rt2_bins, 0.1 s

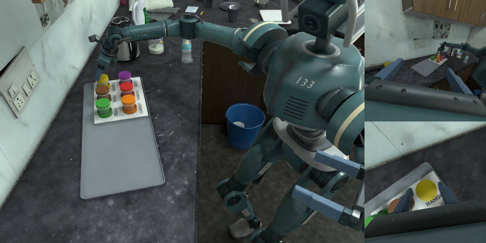R 557 -641 950, 39 -26 -88, -56 -83 0, 64. L 346 316 1240, 47 -88 -7, -88 -45 -16, 110. Base. Camera 682 512 1652, -30 -68 -67, -91 42 -1

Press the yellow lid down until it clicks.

0 128 127 130 127 128 123 107 128 128 128 128 128 128 0 128 128 128
